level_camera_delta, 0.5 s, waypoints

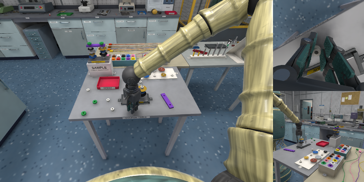R -23 559 454, 0 100 1, -74 -1 67, 18. Camera 595, 0 68 73, 100 0 0

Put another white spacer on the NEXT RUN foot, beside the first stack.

R490359519500545501493
